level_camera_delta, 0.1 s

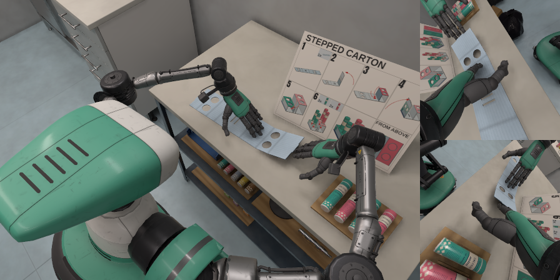R 263 833 435, 19 97 -17, -67 25 69, 65, tips 89 70 76, 27 144 96, 5 156 99, -18 145 97, -39 124 84. L -5 862 675, -20 97 17, -77 -26 59, 64, tips 91 -70 74, 26 -143 96, 4 -156 99, -18 -147 96, -39 -125 83. Base. Camera 878, -8 82 57, 99 10 0

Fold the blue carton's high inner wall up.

R494487507500499501501t499502499i501501499m501506491r500500500l500500499 L497512502504500508485t499500501i500499500m498515515r500500499l500500500 B500500500
